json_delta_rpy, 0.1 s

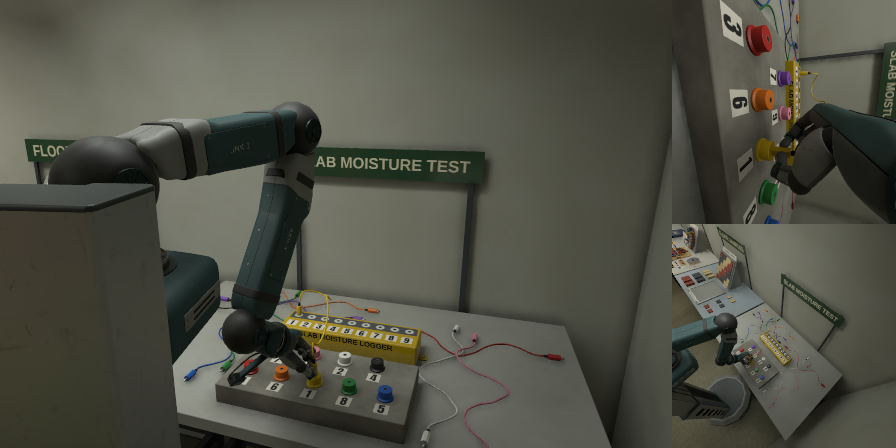R 375 -202 76, 15 -64 -75, 98 17 5, 1, tips 17 34 107, 18 56 111, 7 45 63. Base. Camera -420 -315 597, 96 9 -25, 9 -100 0

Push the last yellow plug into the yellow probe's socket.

{"arm": {"position": {"x": -0.3, "y": -0.5, "z": 0.5}, "rotation": {"roll": -0.2, "pitch": -0.3, "yaw": 0.0}, "grip": 0.00, "thumb": {"thumb_x": -1.0, "thumb_y": -9.1, "thumb_z": 4.1}, "index": {"index_x": -1.9, "index_y": 9.8, "index_z": 5.2}}}
